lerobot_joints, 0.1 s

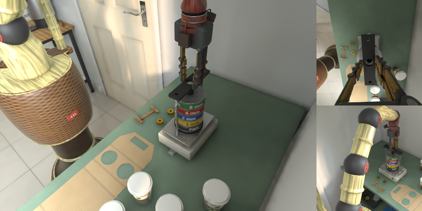R joints -17 34 7 78 0 62 111, 690 205 283, -1 0 -100, 100 -7 -1, 39. Torso joints 248. Base. Camera 943 -265 675, -47 56 -69, 81 59 -7
{"j1.pos": -17.2, "j2.pos": 34.0, "j3.pos": 6.9, "j4.pos": 77.7, "j5.pos": 0.0, "j6.pos": 61.6, "j7.pos": 111.1, "grip.pos": 30, "t1.pos": 247.9, "forward.pos": 0.0, "left.pos": 0.0, "turn_left.pos": 0.0}

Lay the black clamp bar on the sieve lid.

{"j1.pos": -17.2, "j2.pos": 34.1, "j3.pos": 7.0, "j4.pos": 77.7, "j5.pos": 0.0, "j6.pos": 61.4, "j7.pos": 111.1, "grip.pos": 21, "t1.pos": 247.9, "forward.pos": 0.0, "left.pos": 0.1, "turn_left.pos": 0.0}
